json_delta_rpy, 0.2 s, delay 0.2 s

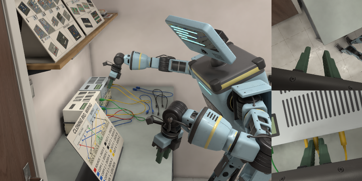R 575 -676 126, 37 -12 -92, -29 -96 0, 10. L 451 372 223, 18 -23 -96, -80 -59 0, 29. Base. Camera 668 1359 900, -12 -92 -37, -99 15 -5

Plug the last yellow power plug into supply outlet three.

{"right": {"position": {"x": 1.0, "y": 0.3, "z": 0.4}, "grip": 0.01}}
